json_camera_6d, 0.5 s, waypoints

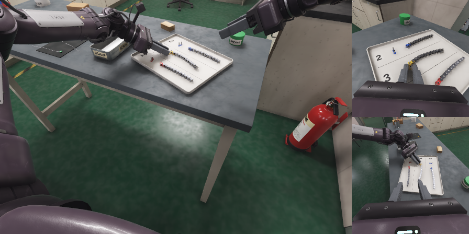R 131 -217 451, -65 6 75, 56 -63 54, 40. L -40 -253 698, 82 25 52, 18 75 -64, 13. Camera 1208, 0 -65 -76
{"right": {"position": [0.131, -0.217, 0.451], "rotation": [-0.505, -0.776, -0.378, 0.563, -0.629, 0.537], "gripper": 0.040}, "left": {"position": [-0.040, -0.253, 0.698], "rotation": [0.548, -0.616, -0.566, 0.179, 0.747, -0.640], "gripper": 0.013}}

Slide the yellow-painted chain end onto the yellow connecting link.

{"right": {"position": [0.132, -0.217, 0.451], "rotation": [-0.505, -0.775, -0.379, 0.563, -0.629, 0.536], "gripper": 0.040}, "left": {"position": [-0.052, -0.262, 0.684], "rotation": [0.548, -0.611, -0.571, 0.178, 0.752, -0.634], "gripper": 0.041}}
